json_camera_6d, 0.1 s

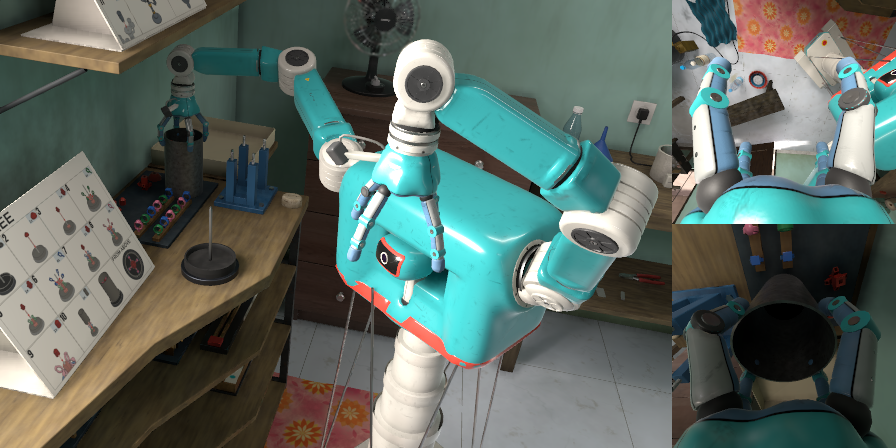R -405 -224 1717, -10 86 49, -48 -48 73, 94, tips 0 -54 123, 53 0 123, 0 54 123, -54 0 123. L 77 16 835, -10 86 50, -65 -44 62, 126, tips 0 73 123, 73 0 123, 0 -73 123, -73 0 123. Base. Camera 1679, 10 -86 -49
{"right": {"position": [-0.405, -0.224, 1.717], "rotation": [-0.870, 0.162, -0.466, -0.482, -0.477, 0.735], "gripper": 0.094, "thumb": [0.000, -0.054, 0.123], "index": [0.053, 0.000, 0.123], "middle": [0.000, 0.054, 0.123], "ring": [-0.054, 0.000, 0.123]}, "left": {"position": [0.077, 0.016, 0.835], "rotation": [-0.750, 0.260, -0.608, -0.653, -0.436, 0.619], "gripper": 0.126, "thumb": [0.000, 0.073, 0.123], "index": [0.073, 0.000, 0.123], "middle": [0.000, -0.073, 0.123], "ring": [-0.073, 0.000, 0.123]}, "base": [0.000, 0.000, 0.000]}

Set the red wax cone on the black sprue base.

{"right": {"position": [-0.405, -0.227, 1.715], "rotation": [-0.868, 0.164, -0.468, -0.485, -0.476, 0.733], "gripper": 0.080, "thumb": [0.000, -0.027, 0.120], "index": [0.012, 0.000, 0.114], "middle": [0.000, 0.011, 0.114], "ring": [-0.012, 0.000, 0.114]}, "left": {"position": [0.077, 0.016, 0.835], "rotation": [-0.750, 0.261, -0.608, -0.653, -0.437, 0.619], "gripper": 0.126, "thumb": [0.000, 0.073, 0.123], "index": [0.073, 0.000, 0.123], "middle": [0.000, -0.073, 0.123], "ring": [-0.073, 0.000, 0.123]}, "base": [0.000, 0.000, 0.000]}
